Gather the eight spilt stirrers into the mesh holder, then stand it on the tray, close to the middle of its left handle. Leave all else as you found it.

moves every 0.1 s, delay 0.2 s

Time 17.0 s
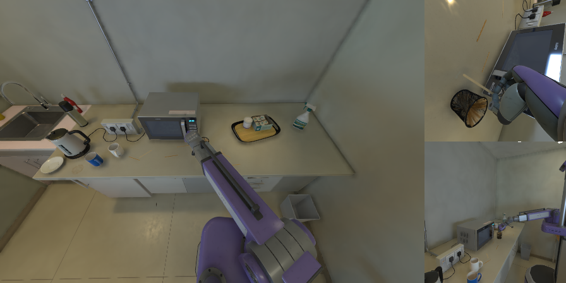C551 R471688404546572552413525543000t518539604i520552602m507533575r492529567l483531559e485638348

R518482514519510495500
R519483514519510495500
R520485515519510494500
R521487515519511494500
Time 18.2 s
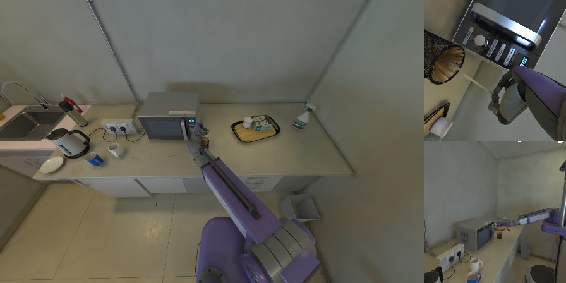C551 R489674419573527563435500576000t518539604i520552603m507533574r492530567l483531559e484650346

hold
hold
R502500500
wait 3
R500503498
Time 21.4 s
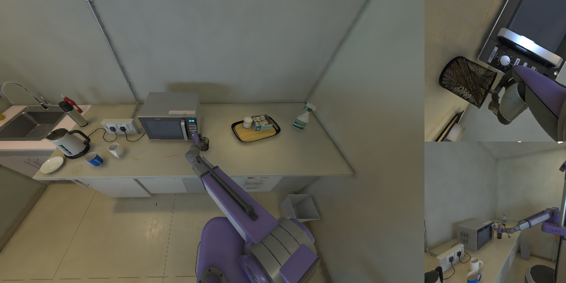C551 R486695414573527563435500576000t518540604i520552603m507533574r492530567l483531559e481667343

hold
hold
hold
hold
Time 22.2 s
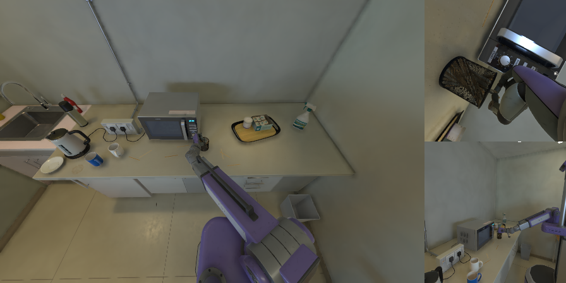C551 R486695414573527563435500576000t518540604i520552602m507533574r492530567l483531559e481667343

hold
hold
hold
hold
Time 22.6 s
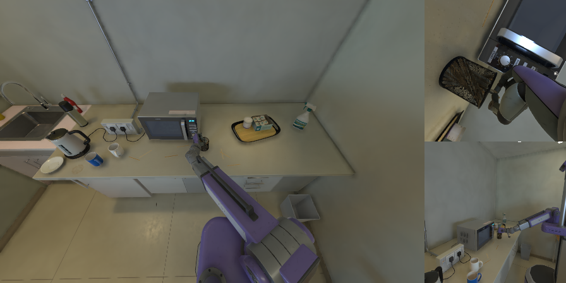C551 R486695414573527563435500576000t518540604i520552602m507533574r492530567l483531559e481667343

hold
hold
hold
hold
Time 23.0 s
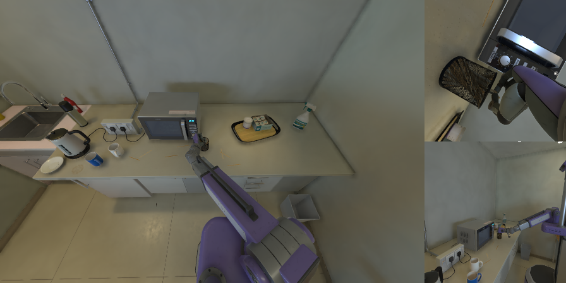C551 R486695414573527563435500576000t518540604i520552602m507533574r492530567l483531559e481667343

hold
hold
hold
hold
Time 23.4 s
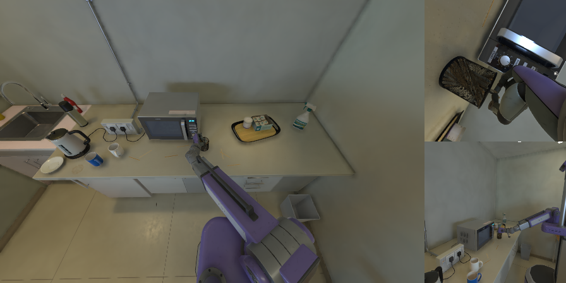C551 R486695414573527563435500576000t518540604i520552602m507533574r492530567l483531559e481667343

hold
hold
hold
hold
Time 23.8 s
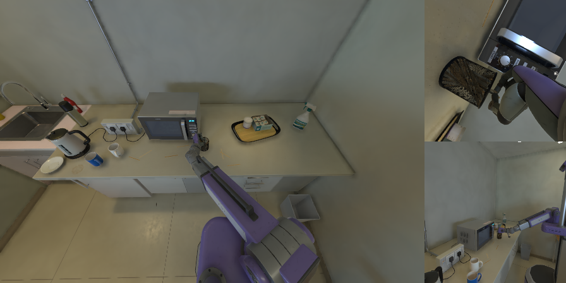C551 R486695414573527563435500576000t518540604i520552602m507533574r492530567l483531559e481667343

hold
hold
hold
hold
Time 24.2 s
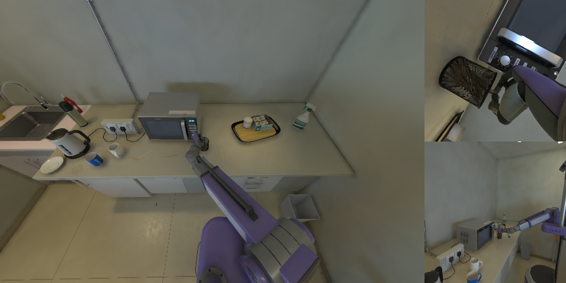C551 R486695414573527563435500576000t518540604i520552602m507533574r492530567l483531559e481667343

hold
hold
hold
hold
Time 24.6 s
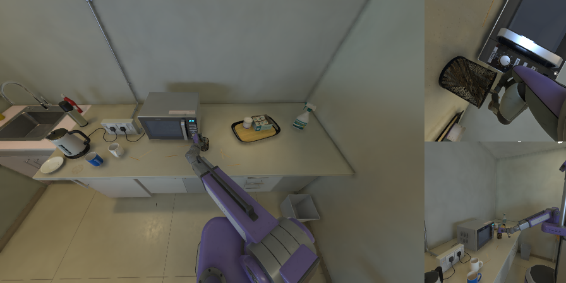C551 R486695414573527563435500576000t518540604i520552602m507533574r492530567l483531559e481667343

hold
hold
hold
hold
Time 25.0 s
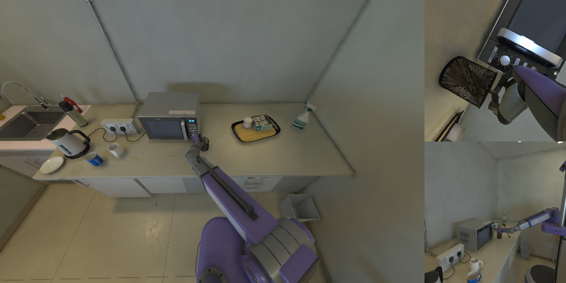C551 R486695414573527563435500576000t518540604i520552602m507533574r492530567l483531559e481667343

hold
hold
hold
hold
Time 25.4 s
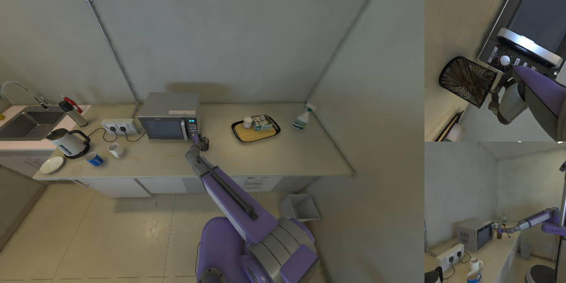C551 R486695414573527563435500576000t518540604i520552602m507533574r492530567l483531559e481667343

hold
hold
Rt501504497i500498499
Rt500502499i500499500r500500499
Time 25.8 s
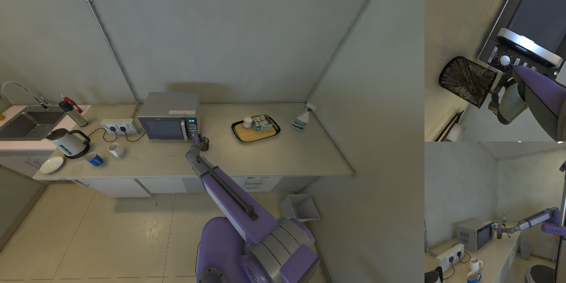C551 R486695414573527563435500576000t518540604i520552602m507533574r492530567l483531559e481667343

Rt500499500i500501500r500500501l501500500
Rr499500500l499500500
Ri500501500r500500499l499500500
Rt500496501i499506501m500501505r500500503l500500504
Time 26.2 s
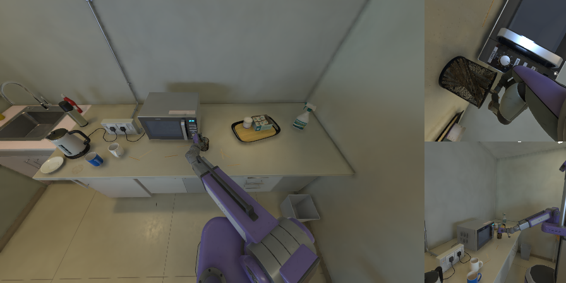C551 R486695414573527563435500576000t518539604i520553602m507533574r492530567l483531559e481667343

Rt500493500i499508502m500502508r500501507l500501506
Rt500492500i498509502m500503509r499501507
Rm500502507r499501507l500501507
Rt500499500m499502505l500501506
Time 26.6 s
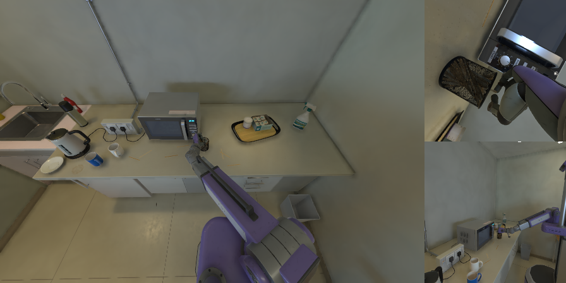C551 R486695414573527563435500576000t518536604i520557603m507533578r492530570l482531562e481667343

Rr500501503
R499498498499501501500
R497495497498502503500m500500501
R492491495496504506500l500500501
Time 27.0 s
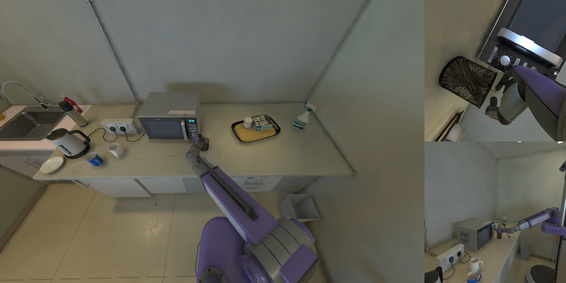C551 R486695414573527562435500576003t518532604i518563605m506536586r491531578l482532569e481667343

R487489492494506510500
R481488489492507513500
R477489487490507515500
R476492487490508516500
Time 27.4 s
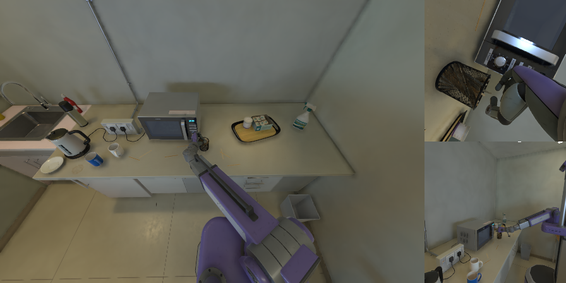C551 R483692413574536557439499579003t518532604i518563605m506536587r492531578l482532570e478662343

R476495487490508516500
R476499487490508516500
R476502487489508516500
R476505487490508516500
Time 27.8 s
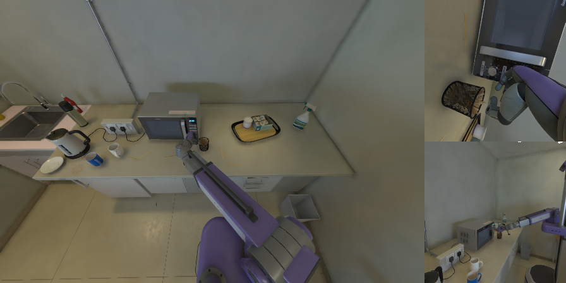C551 R473690407569558543448498585003t518532604i518563605m506536587r492531578l482532570e470652344

R477507488490508516500
R478508489490509516500
R479509489489509516500
R479511489489508516500
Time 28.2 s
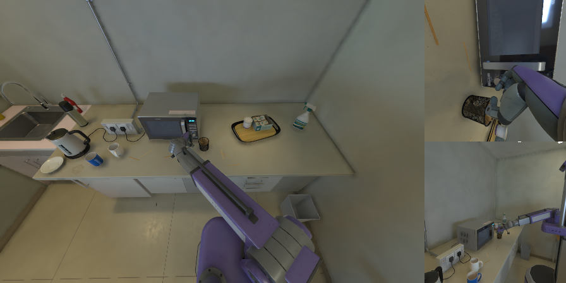C551 R462694401556579525459500591003t518532604i518563605m506536587r492531578l482532570e463646346

R480511489490508516500
R480512489490508516500
R481513489490508516500
R481514490490508516500
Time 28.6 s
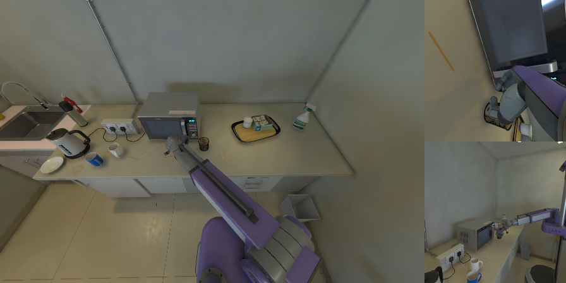C551 R452699396540592507470506595003t518532604i518563605m506536587r492531578l482532570e460645349

R481515490490508516500
R482514490490508515500
R484513491491507514500
R489510493493506511500
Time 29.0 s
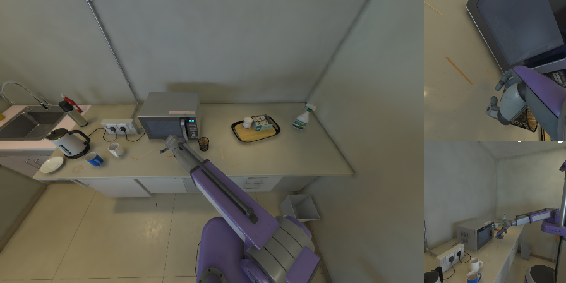C551 R443705391519598490478514597003t518532604i518563605m506536587r492531578l482532570e460647351

R493507495496504508500
R497503497498502504500
hold
hold
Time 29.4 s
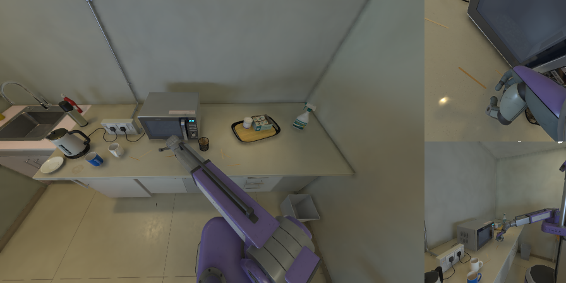C551 R439709389505598482483519597003t518532604i518563605m506536587r492531578l482532570e460649353

R498503501
R494509503
R489517506500500501500
R486521507
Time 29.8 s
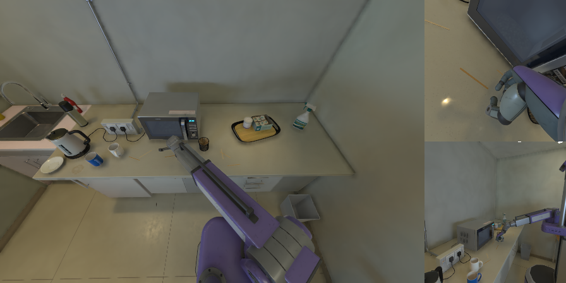C551 R437711389504598481483520597003t518532604i518563605m506536587r492531578l482532570e459651353

R489522506
R493518503
R497512501
R499507500
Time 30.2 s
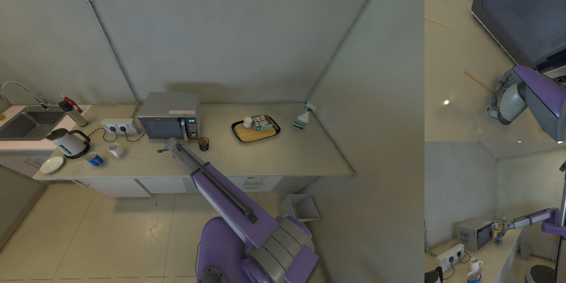C551 R433719391503598481483520597003t518532604i518563605m506536587r492531578l482532570e455658356

R500506499i499503502
R500504498500500500500i499504504
Ri499505505
Ri498506506
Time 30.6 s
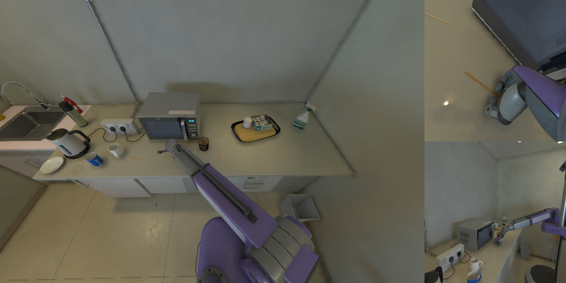C551 R432721392503598481483519597001t518532604i519560601m506536587r492531578l482532570e454659357

Ri498507506
Rt500504500i500500503
Rt500505500i500498502
hold
Rt500504500i500498502
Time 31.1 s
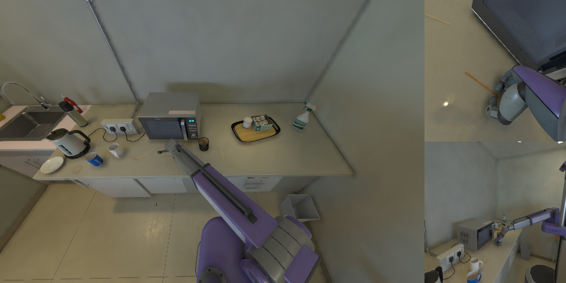C551 R432721392503598482483518597000t518534604i519559602m506536587r492531578l482532570e454659357

R501503498i500498502
Rt500503500i500498501
Rt500503500i500498501
Rt500504501
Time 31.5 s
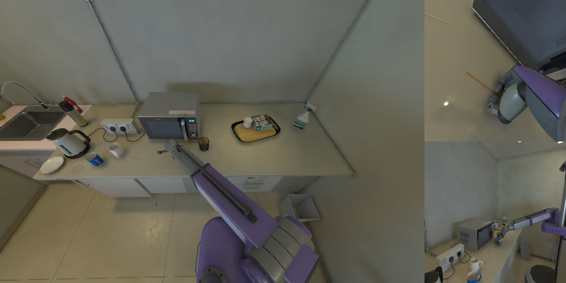C551 R432721392503598482483519597000t517538604i520554601m506536587r492531578l482532570e454659356

Ri500499501
Rt500500501i499501501
Rt500501499i500498499m500500498r500499498l501500499
Rt501502499m500498496r500499496l501499496
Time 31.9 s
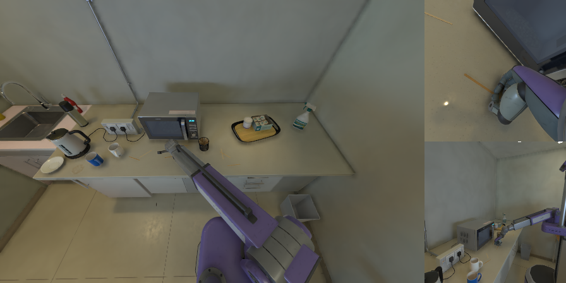C551 R432721392503598481483519597000t517540603i520553602m506536587r492531578l482532570e454659357

R502500499t501503499i501497499m500498496l502499496
R502497499m500498496r500499496l502499496
R501491499m500498496r500499496l501500496
R501486499t500504499m501499496r500499496l501500497
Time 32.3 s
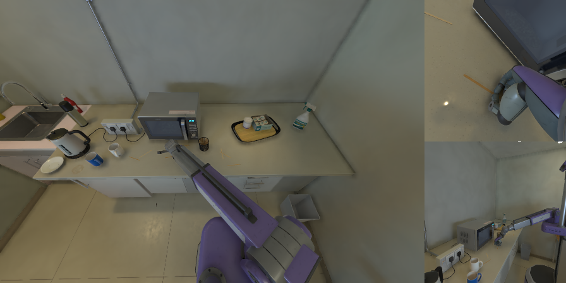C551 R432721392503598481483519597000t518539603i520553602m506534583r492531575l483531566e455659356

R501481499t500504498m501499496r500499496l501500497
R501477500m500499496r500499496l500500497
R501478500
Rm500500497r500500496l500500499
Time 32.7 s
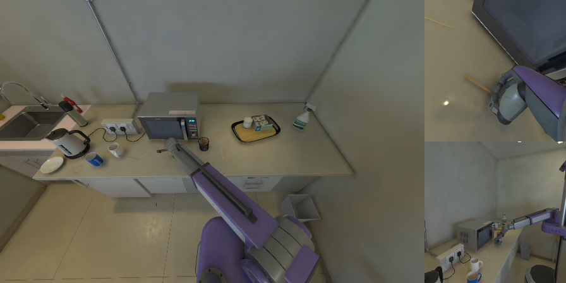C551 R432716391503598481483519597000t518540604i521552602m507533578r492529571l483531562e455653356

hold
hold
R504497498501499498500
R508494495503498496500
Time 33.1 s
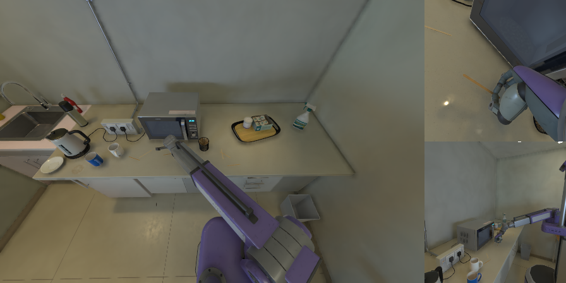C551 R432711391503598481483519597000t518540604i521552602m507533575r492529568l483531560e455651356

R516489491505496492500
R522485489507494489500
R528481490509492486500
R530479493510492485500
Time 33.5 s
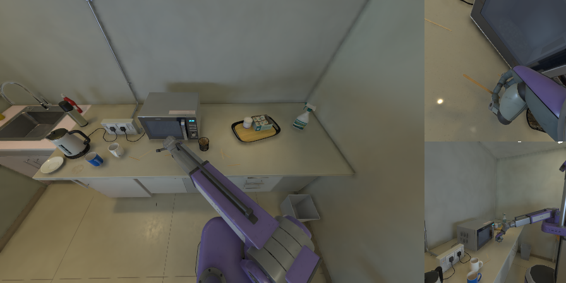C551 R438708389513598488480515597000t518540604i521552602m507533575r492529568l483531560e457648350

R531477499511492484500
R530476503510492483500
R529475507510492483500
R528475510510492483500
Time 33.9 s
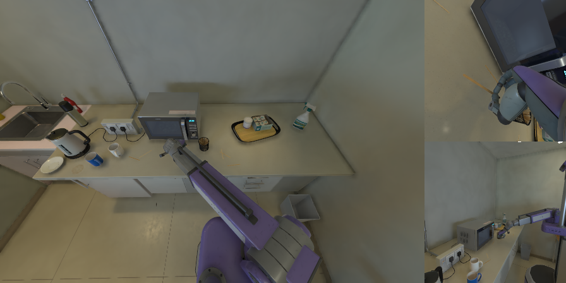C551 R449700388532595502472507596000t518540604i521552602m507533575r492529568l483531560e460645344

R526476513511491484500
R526477516511491484500
R526478517511492484500
R526479519510492483500
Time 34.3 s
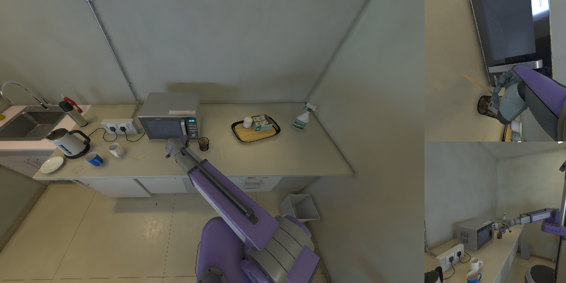C551 R461689394553582522461501592000t518540604i521552602m507533575r492529568l483531560e465641340

R525480520510492483500
R525481521511492483500
R526482522511491484500
R526484523511491484500
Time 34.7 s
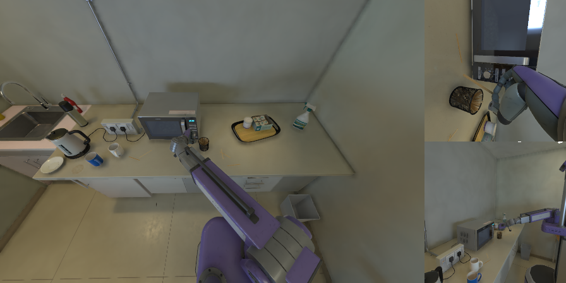C551 R472681403566564539451499587000t518540604i521552602m507533575r492529568l483531560e470641341

R527487524511491484500
R527492523511492484500
R526500520509493486500
R522508515508494488500
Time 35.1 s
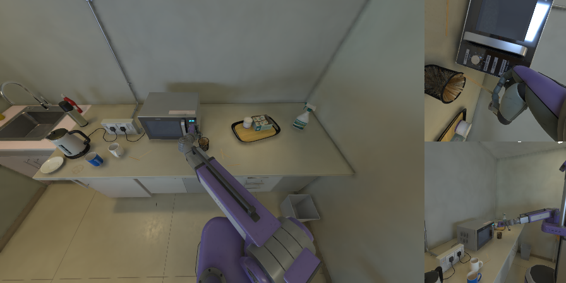C551 R481675412572545553441498581000t518540604i521552602m507533575r492529568l483531560e476643343

R513517507505496492500
R505524500503497495500
R500528496
R497529494t501505497i500498500m500500499r500500498
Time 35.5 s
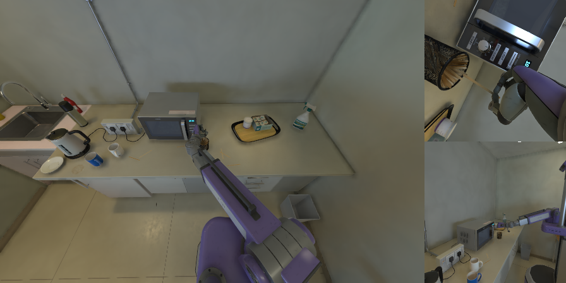C551 R488679417573529562436500576000t518540604i521552602m507533575r492529568l483531560e483652346

R496527493
R496524493
R497518495
R498512497
